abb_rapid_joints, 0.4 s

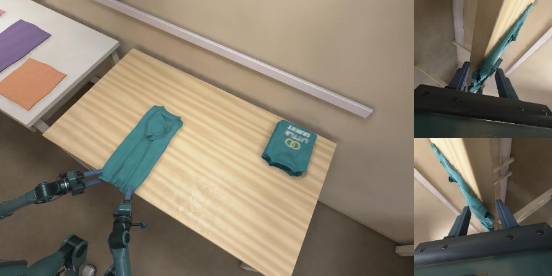R joints 11 28 -30 117 -160 43 114, 512 -85 806, 79 49 -38, -43 -1 -90, 51. L joints 13 30 -33 118 -161 41 119, 509 79 813, 78 -50 -36, 43 1 90, 51. Torso joints 297. Base. Camera 432 -480 1844, 42 20 -89, 48 -88 3
T_ROB_R: MoveAbsJ [11.5,27.8,-30.5,116.6,-160.0,43.0,114.4], vmax, fine, tool0;
T_ROB_R: g_MoveTo 50.7;
T_ROB_L: MoveAbsJ [12.7,29.8,-32.8,117.5,-161.0,41.4,119.0], vmax, fine, tool0;
T_ROB_L: g_MoveTo 50.8;
Set_torso [296.6];
Set_base [0.0,0.0,0.0];

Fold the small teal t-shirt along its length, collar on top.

T_ROB_R: MoveAbsJ [13.0,26.9,-30.7,115.1,-159.2,43.4,114.0], vmax, fine, tool0;
T_ROB_R: g_MoveTo 30.4;
T_ROB_L: MoveAbsJ [14.1,29.0,-33.1,116.1,-160.4,41.5,118.4], vmax, fine, tool0;
T_ROB_L: g_MoveTo 29.6;
Set_base [-0.2,0.0,0.0];
